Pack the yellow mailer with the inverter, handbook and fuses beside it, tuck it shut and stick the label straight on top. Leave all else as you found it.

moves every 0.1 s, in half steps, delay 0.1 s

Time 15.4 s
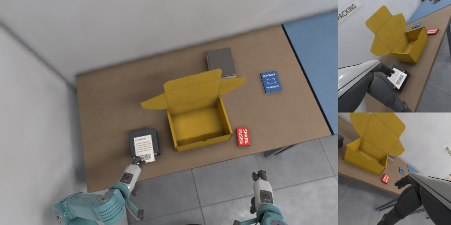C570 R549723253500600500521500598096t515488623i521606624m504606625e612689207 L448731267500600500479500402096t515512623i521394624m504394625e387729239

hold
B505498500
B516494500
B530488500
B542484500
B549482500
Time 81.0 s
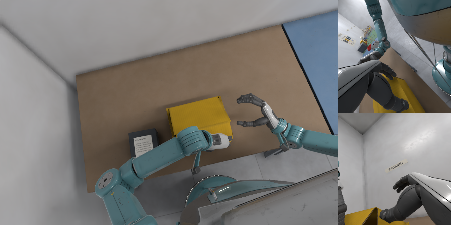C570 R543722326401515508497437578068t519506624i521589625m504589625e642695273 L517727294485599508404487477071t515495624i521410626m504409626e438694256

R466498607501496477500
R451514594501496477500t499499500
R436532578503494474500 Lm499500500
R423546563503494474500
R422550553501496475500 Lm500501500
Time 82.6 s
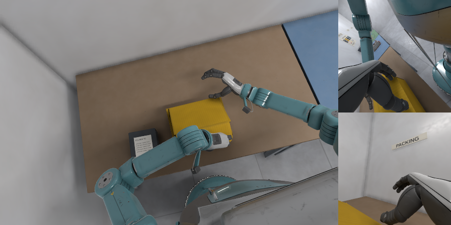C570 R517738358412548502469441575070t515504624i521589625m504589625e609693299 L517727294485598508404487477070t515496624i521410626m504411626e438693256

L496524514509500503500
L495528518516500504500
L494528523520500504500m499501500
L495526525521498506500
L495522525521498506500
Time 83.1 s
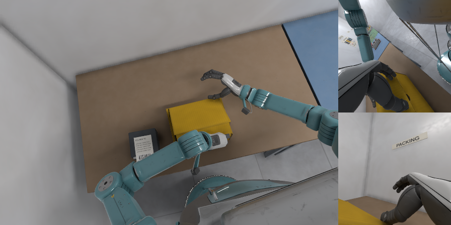C570 R516739358412548502469441575069t515505624i521589625m504589625e608694299 L516734299482596521404487476070t515496624i521410626m505411626e438695254

R502500499 L494518523520500504500
R503492489t500498500 L495512518516500504500m498501500
R505482475 L496508514511498503500
R510468457e555498483 L498506509509498502500
R514458442e568500471 L498504507507500502500
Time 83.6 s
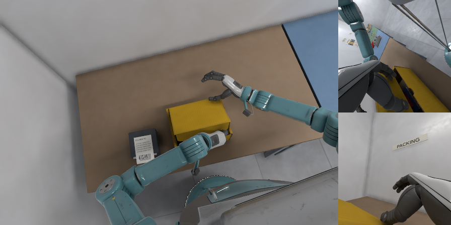C570 R517736354412548502469441575069t515505624i521589625m504589625e612694297 L514737304479591534404487474070t515496624i521410626m504411625e438697251

R515456433e566510457 Lm499500500
R513458433t500501500 L499502502
R510468445 L499502502500498500500
R507480462
R503492482t500499500
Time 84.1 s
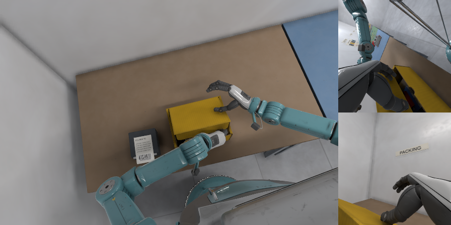C570 R521726338412548502469441575068t515506624i521589625m504589625e628697286 L514737305478590537404488474070t515496624i521410626m504411625e438697250

R501498496t500498500
Rt500497500
Lm500499500
R499502498t500496500 Lt500497500i500502500m500503500
R500506494 L499506498504500501500t500491500i500508500m500509500
R503510489 L501512496507500502500t500488500i500511500m500512500
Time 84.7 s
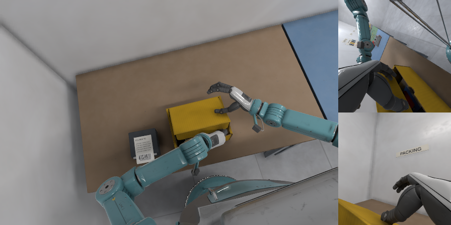C570 R521725337412548502469441575067t515507624i521589625m504589625e629697284 L514737305478590537404488473068t515494624i521411626m504411625e438697250

R504514484t500495500 L502514493t500488500i500511500m500512500
R502516480t500494500 L503514491t500490500i500512500m500512500
R502516480t500492500 L503516489t500491500i500512500m500512500
R504518480 L502516487t500491500i500511500m500511500
R504520478t501491499 L502508485t500492500i500506500m499505500
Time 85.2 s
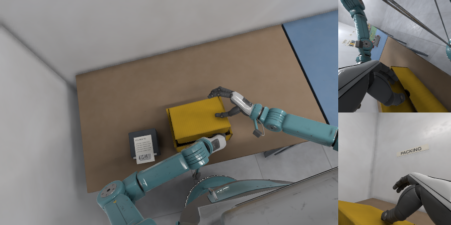C570 R522729333412548502469441575067t515507625i521589625m504589625e630699282 L515741302477589539404487473034t515478624i521430626m505429626e438699247

R504522478 L501494483t500497500i500503500m499504500
R504524478 L491482484502496493500t500501500i500502500m499501500
R504526480t500493499 L474476485504494484500t501495499i500505499m500504499
R503526482 L448464480506488471500t500498500i501500500m500501500
R503524482t499495499 L423456473508482458500i500499500
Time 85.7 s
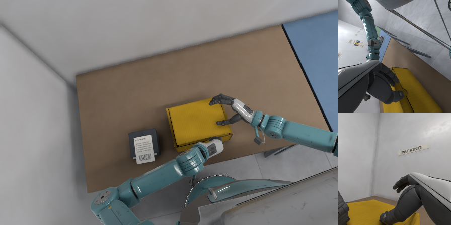C570 R523734327412548502469441575072t516502624i521589625m504589625e630700278 L511738298483590540405496470021t515472624i521437625m504435625e434698242

R502522487 L404470466510478449500i500498500m500499500
R501520489t498497499 L395492465511476447500
R500514494t498498500 L402504467510478451500
R501510496t498499500 L413510468509482455500
R501508498t498499500 L417514469508484456500
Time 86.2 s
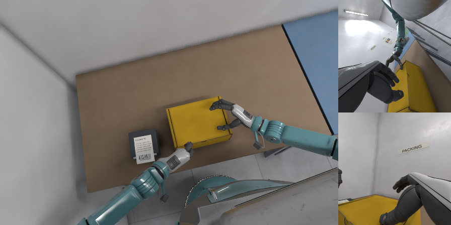C570 R523739325412548502469441575072t516502624i521589625m504589625e630702276 L488733290514587548420539454022t515472624i521435625m504435625e413677212

R501508498t498499500 L408518465509480453500
Rt498499500 L397520462510476449500
Rt497498500 L390520460510474445500e511496461
R498504501 L388520461512474444500
Rt496497500 L388524463512474444500
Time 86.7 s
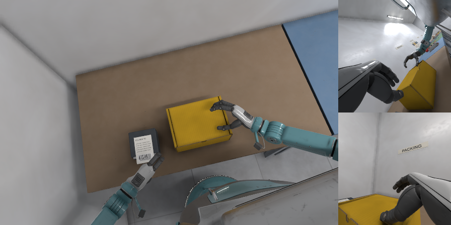C570 R524740324412548501469441575069t517505624i521589625m504589625e630702276 L463736281541568560457573447022t515472624i521435625m504435625e414671195

R498504501 L399534462510474445500
L427560472508476452500
Rt495496499 L460578485507480460500
L486570496506486471500
L498550499503492482500
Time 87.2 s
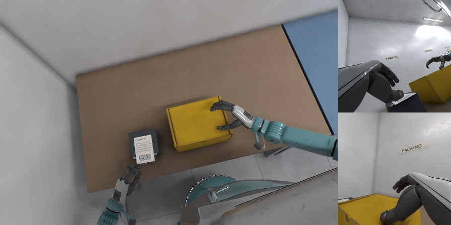C570 R524740324412548501469441575069t517505625i521589625m504589625e630702276 L444748274552542574502587450022t515472624i521435625m504435625e425688194

Rt494496499 L502526499
hold
hold
L501502502
R499502502 L501502504
R499490502t494496499 L505504515
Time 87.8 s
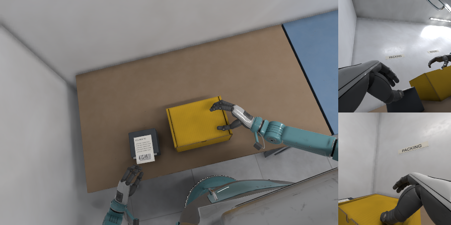C570 R523740324412548501469441575069t516505624i521589625m504589625e630702276 L444753274553538576508587451022t515472624i521435625m504435625e431695198

R498478509501500498500 L510508526
R490470536503500489500t496497500 L514510538
R481466568506500477500t502501501 L517510541
R475470583508500470500t504503501 L516510539
R474474581508500470500 L511510530
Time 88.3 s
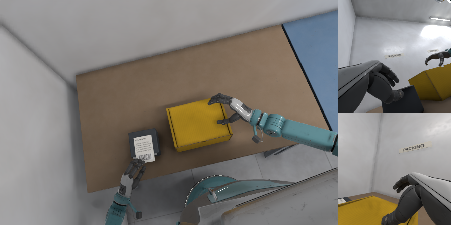C570 R522735331417555502464443574073t511501624i521589625m504589625e629700280 L447755281553538576508587451022t515472624i521435625m504435625e433699202

R483480560506500479500t503502500 L505504517
R490488536503500489500
R496496516500500494500
hold
R500500500
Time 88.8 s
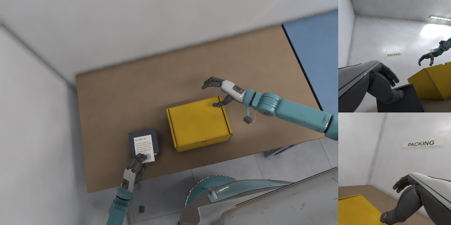C570 R518731345427569504454447572070t515504624i521589625m504589625e624695291 L448756286553538576508587451022t515472624i521435625m504435625e434700205

R500500500
Lt500496500i500503500m500503500
Lt500494500i500504500m500505500
L500498500i500504500
Lt500495500i500505500m500505500
Lt500495500i500505500m500505500
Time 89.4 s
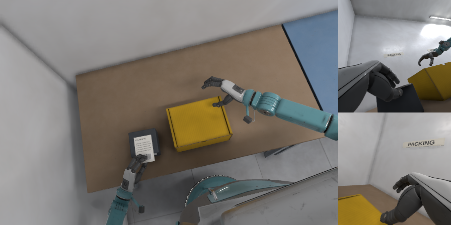C570 R518731345427569504454447572070t515504624i521589625m504589625e624695291 L448756285553538576508587451012t515466625i521439625m504439625e434700205

Lt500495500i500505500m500505500
Lt500495500i500505500m500505500
L500500500t500500499i500505500m500500499
Li500505500m500500499
L500500500t500496499i500501499m500503499
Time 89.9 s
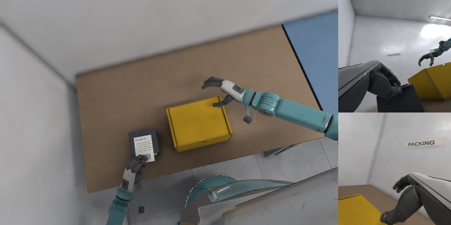C570 R518731345427569504454447572070t515504624i521589625m504589625e624696291 L448755285553538576508587451003t515462624i521446626m504442626e434700204

L500498500t500490498i500503498m500505499
Lt501489498i500503498
L500496500i500504498m501506498
L500484500t500492497i499506497m501506497
L502468499t500491496i499507497m501506497
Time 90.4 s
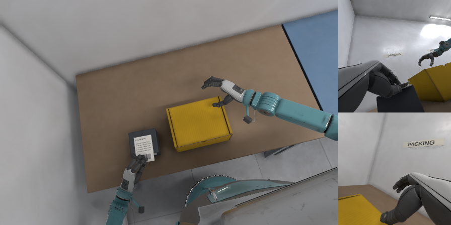C570 R518731345427569504454447572070t515504624i521589625m504589625e624696291 L448755285552539576508587451000t516459624i521447625m504443626e433700204

L504452499t501491496m500504498
L507438502t501493497m500503499
L516418510t501494498i500505498m500501499
L531406518
L550408529501498498500
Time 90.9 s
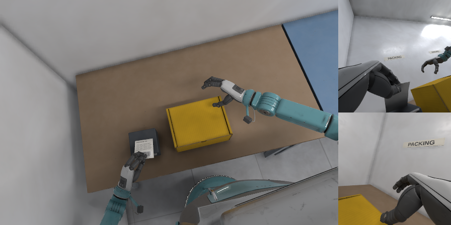C570 R518731345427569504454447572070t515504624i521589625m504589625e624695291 L451738287552539576508586450000t515458623i521448624m504445625e426690196

L568422538t501492498i499506498m500502500
L583450548503496495500t501491497m500503500
L596474554503494495500t501490496i499507497m500503499
L601488557503494495500i500508496m500504498
L603492557503494495500i500508497
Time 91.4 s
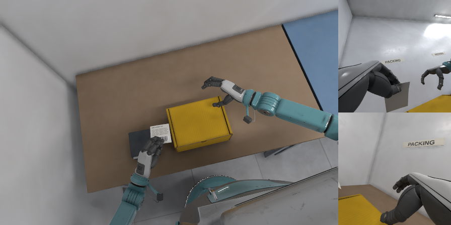C570 R518731345427569504454447572070t515504624i521589625m504589625e624696291 L472723299551537578512587451000t515458624i521448624m504446625e428691192

L603496557501494496500m500503499
L603498557501494496500
L598508556501496496500
L588516550
L564514537
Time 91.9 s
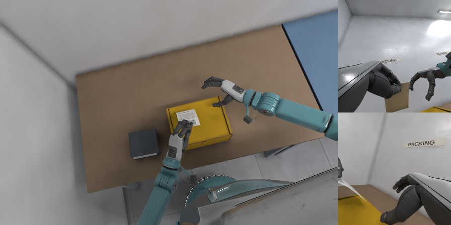C570 R518731345427569504454447572070t515504624i521589625m504589625e624696291 L499724314548534581518586453000t515458623i521448625m504446625e450709200

L538510522
L517506507t501491497i499506497m500502499
Lt501493498i499505498m500501499
hold
hold
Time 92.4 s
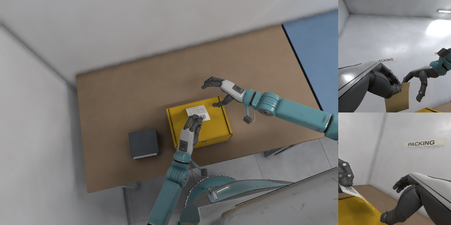C570 R518731345427569504454447572070t515504624i521589625m504589625e624696291 L506725318548534581518586453000t515459624i521448624m504446625e459713206

L500514500501498498500
L499528498501496496500
L501538496494496495500
R498500501 L503540491488498495500
R482502497 L504540486484500495500
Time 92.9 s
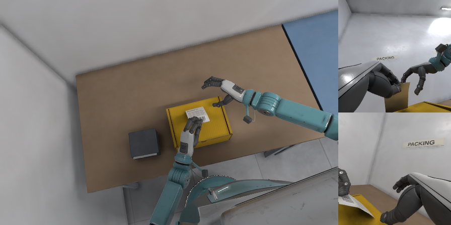C570 R518731345427569504454447572070t515504624i521589625m504589625e624696291 L506732317547534581522585451000t515458624i521448625m504445625e460713206

R464504492 L504536484482500495500
R440506489 L502532485482500495500
R423508488 L501530489482500497500
R431524487 L500526494487500498500
R452536492 L499520498491500498500
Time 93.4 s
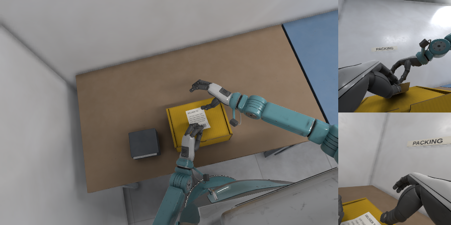C570 R504733343427569504454447572070t515504624i521589625m504589625e613701289 L507741314549545575525575439000t515458624i521448625m504445625e462713203

R476536497 L500512500494500500500
R492526500
R501514496
R504508486t499500500
R505508475
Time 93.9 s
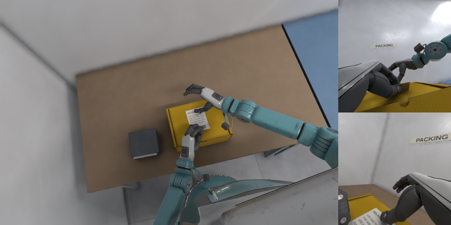C570 R499739342427568504454447572067t516507624i521589625m504589625e606703288 L507743313549547573525573436000t515459624i521448625m504445625e463713202

R507506469t498497500
R509506466t498495500
R508506470t498494500
R505506482t498493500 Lt502492497i500507497
R503504491t498492499 Lt502491497m500502499
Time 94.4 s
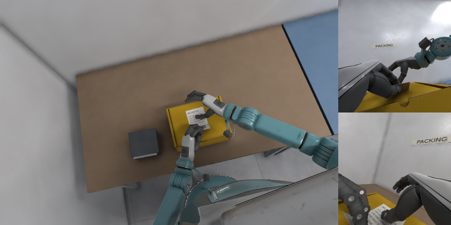C570 R501740335427568504455447572065t516509625i521589625m504589625e608707281 L507743313549547573525573436000t515459624i521448625m504445625e463713202

Rt498490499 Lt502492497
Rt499490499 Lt502493498i499505498m500502500
R503506497t498490499 L501498498t501495498i499504498m500501500
R505508490 L500496500t500498500i500501500
R507508481t498490499 L500494500t500501500i501500500m500499500
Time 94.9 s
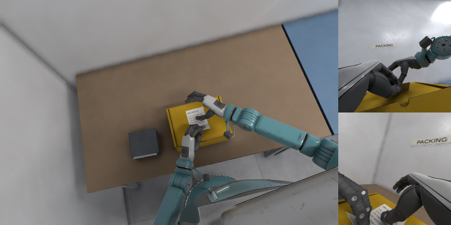C570 R501739334427568505455447572068t516506624i521589625m504589625e608708280 L507743313549547573525573436000t515459624i521448624m504446625e463713202

R508508477 L501492502i501499500m500498500
R506508477 L499492504t501502500i500498500m500497500
R505510482 L497492505t501502500i500497500m500497500
R504510486t497491499 L497494505t502506500i500493500m500494500
L499494504t502507499i500493500
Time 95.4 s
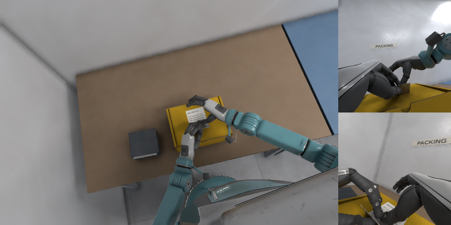C570 R502740330427568504455447572069t516505624i521589625m504589625e610710276 L506742315549547573525573436004t514463624i522445625m504442625e463713202

L501492502t502507499
L500490500t502505500
L499490498i500498501
L501488496
L502488493t504497499
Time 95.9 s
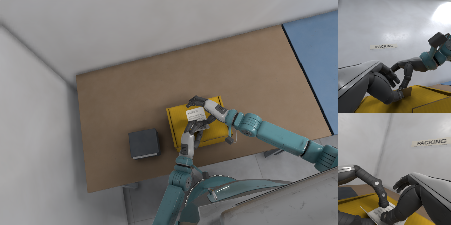C570 R502740329427568504455447572069t516505624i521589625m504589625e610710275 L506740315549547573525573436021t513474625i522438625m504438625e463713202

L502486493
Rt496493499 L502484493t506494499
Rt495494499 L502482491t506493499
Rt493496499 L501480489t507491499
Rt492498499 L503478489t508489499
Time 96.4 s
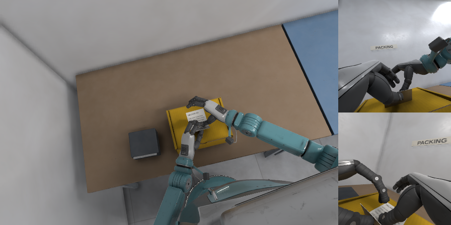C570 R502739329427568504455448572073t519501624i521589625m504589625e610710275 L507737314549548573525573436023t512475625i522437626m504438625e463713200

R501512498t491499499 L502478487t508488499
Rt490499499 Lt509488498
Rt490498499 L501492496t508489498
Rt491496499 Lt506492498
hold
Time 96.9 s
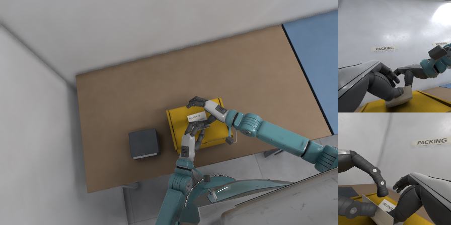C570 R502740329427569504454448572067t514507623i521589625m504589625e610710275 L507734312549547573525573436012t519465624i522438626m504438625e464712197

Lt501498499
Rt497495499 Lt499500499
Rt498495500 Lt498501500
Rt499495500 Lt497502500
R502508499 Lt497503501
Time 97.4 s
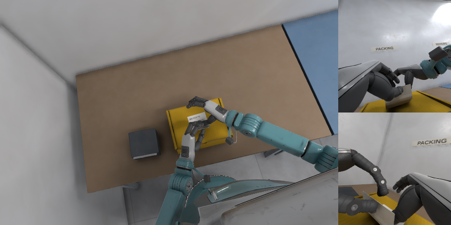C570 R502740329427568504455447572066t512508623i521589625m504589625e610710275 L507734312549547573525573436011t519464623i522438626m504438625e464712197

Rt500495500 Lt497503501
L498500501t497503501
Lt497503500
Rt500494500 Lt497502500
hold
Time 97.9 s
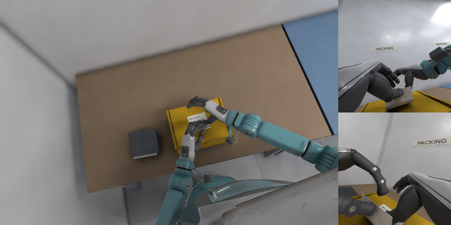C570 R502740329427569504454447572066t514508624i521589625m504589625e610710275 L507734312549547573525573436016t516468624i522438626m504438625e464712197

Rt500494500 Lt498501500
Rt500494500
Rt500493500
hold
hold
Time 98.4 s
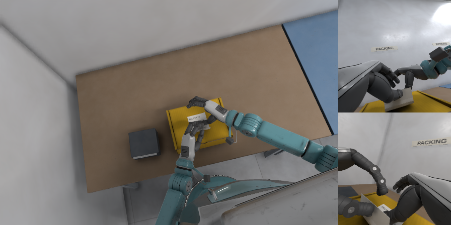C570 R502740329427569504454447572066t515508624i521589625m504589625e610710275 L507734312549547573525573436017t514469624i522438626m504438625e464712197

Rt499492499 L500494500
R499508498 L501488498t500499500
L501486498
R501508496t499494500 L501486498t501499501
L499488498
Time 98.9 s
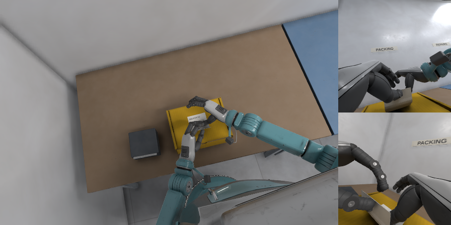C570 R502740329427568504454447572067t516507623i521589625m504589625e610710275 L507731312549547573525573436017t513470624i522438626m504438625e465712196

Rt499495500 L499488498t502498500
L501488498t503497499
L501486498t504496499
L501486496t505495499
L501486496t505494499
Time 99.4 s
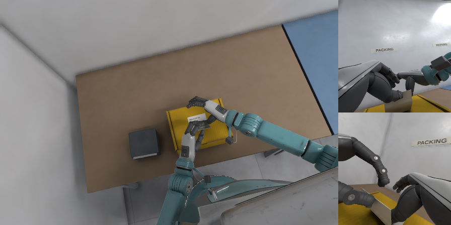C570 R502740329427569504454447572067t517507624i521589625m504589625e610710275 L507729311549547573525573436019t513472625i522438626m504438625e465712195

L499488498t504494498
Rt496496499 L499492498t501498499
Lt499501500
Rt495497500 L500500500t498502501
hold
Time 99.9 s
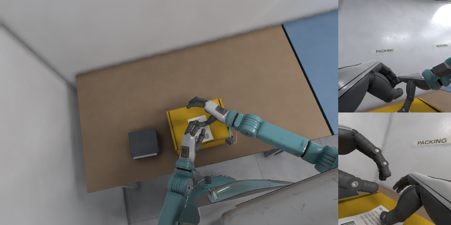C570 R502740329427568504454447572068t518506623i521589625m504589625e610710274 L507726310549547573525573436014t516467624i522438626m504438625e466711193

Rt494498500 Lt499501500
hold
R501508504
R500508506t493497499
R499508511502500499500t493498500
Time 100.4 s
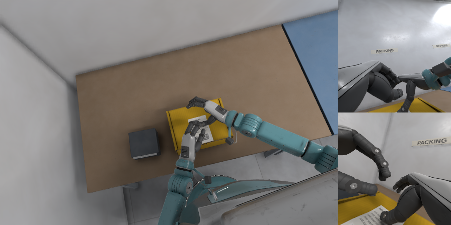C570 R502740329427568504455447572068t517506624i521589625m504589625e610710275 L507726310549547573525573436016t515469624i522438626m504438625e466711194

R498508515t492498500
R499508517
R499510517
R499510519t491499499
R498508520
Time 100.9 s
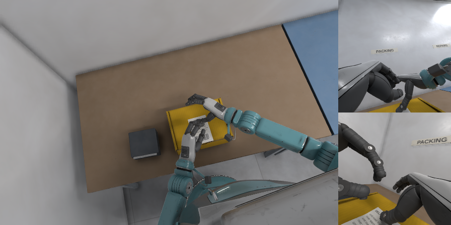C570 R501740332427568504455447572068t517506624i521589625m504589625e609709278 L507726310549547573525573436016t515469624i522438626m504438625e466711194

R498508520
R499508517t491498500
R500508513
R502510512t491497500
R500510508
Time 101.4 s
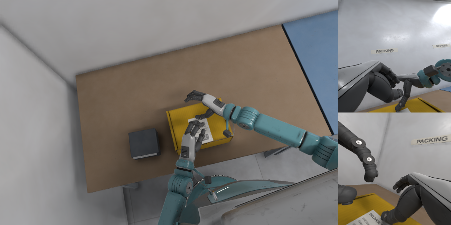C570 R500740336427568504455447572068t515506624i521589625m504589625e608707282 L507726310549547573525573436016t515469624i522438626m504438625e466711194

hold
hold
R503500495t491498499 L485500498t500503500i499497500m500497500
R501490483 L467498495t500509500i499492500m500491500
R500484460502498499500t493497499 L444496488t500514500i500487500m500486500
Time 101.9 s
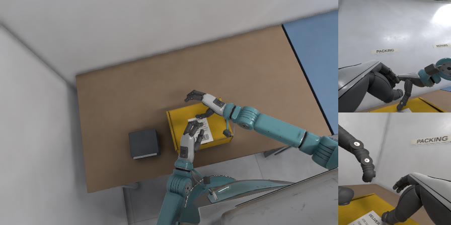C570 R500739335427569504454448572068t511506624i521589625m504589625e608707282 L505726310549547573525573436019t515470624i521436626m504436625e465711193

R502484439t498497500 L425494481t500517500i500483500m501483500
R504492424t506499501 L408496478t500518500i500482500m501482500
R504498415t508501501 L397498477t500514500i500486500m500486500
R502504424 L395500478t500509500e402440494
R502508437 L403500477e414440499
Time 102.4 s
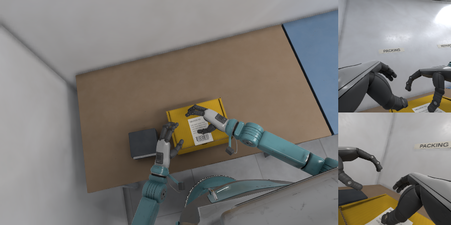C570 R501737317428569504454447571070t513504624i521589625m504589625e610713265 L482725305549547573525573436066t515493624i521413626m504412625e446702190

R501516462 L428502484m500499500
R501520483 L455502491
R501518496 L478500496
R499514498
R498510501t500499500
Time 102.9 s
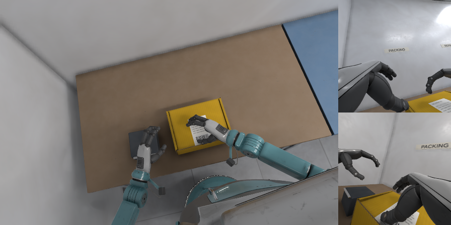C570 R501740310427569504454447571068t516506624i521589625m504589625e610715256 L468725302549547573525573436070t515496624i521411626m504411625e431692190

R497508505
R498508507t498497500
R498508507t497496500
R497506505
Rt495496499
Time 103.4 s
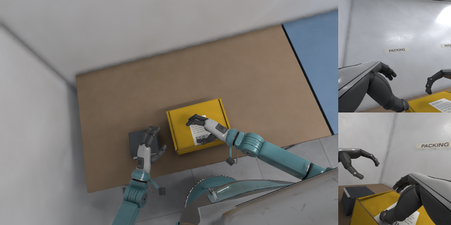C570 R501741311427569503454447571068t518506625i521589625m504589625e610715258 L468725301549547573525573436070t515496624i521411626m504411625e431692190

Rt494496499
Rt493496499
R501508504
R505508511t493497500
R512508519t492497500
R518508526
R519508528t491496499
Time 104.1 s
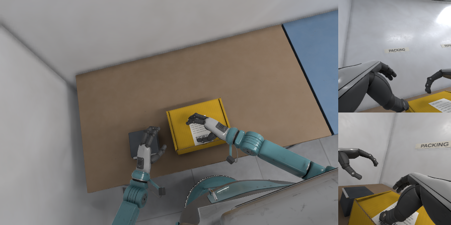C570 R502740312427568503454448572069t518505625i521589625m504589625e611714259 L468725301549547573525573436070t515496624i521411626m504411625e431692190

R512506532t490496499
R504506532t489495499
R498508534
R498508536
R499504538504500499500t486502499
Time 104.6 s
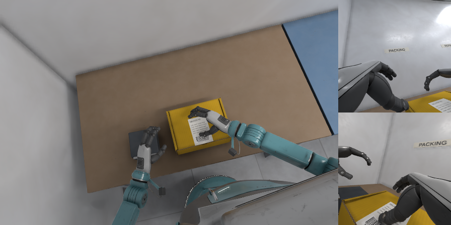C570 R503740319427568503454448572074t520500624i521589625m504589625e612712266 L468725301549547573525573436070t515496624i521411626m504411625e431692190

R504494534t485504499
R523476527t486505499
R545458518t490505499
R573450513t503503500
R594452513t509501501
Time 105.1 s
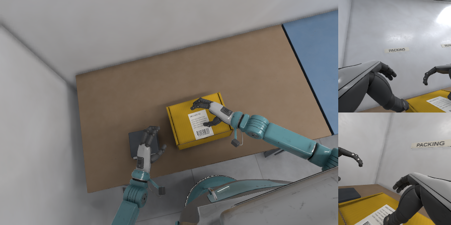C570 R508735326427569504454447571071t505503623i521589625m504589625e617709272 L468725302549547573525573436070t515496624i521411626m504411625e431692190

R600454513t509500501
R593456511
R569468508
R541480504t501500500
R518492503
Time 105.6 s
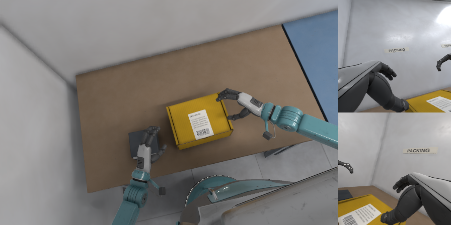C570 R532723329427569504454447571070t514504624i521589625m504589625e640696275 L468725302549547573525573436070t515496624i521411626m504411625e431692190

hold
hold
R500500500
hold
hold
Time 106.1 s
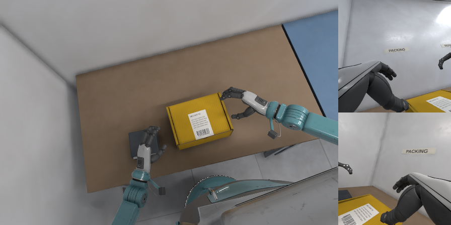C570 R534722329427568504454447571070t515504624i521589625m504589625e642694275 L468725302549547573525573436070t515496624i521411626m504411625e431692190

hold
hold
hold
hold
hold
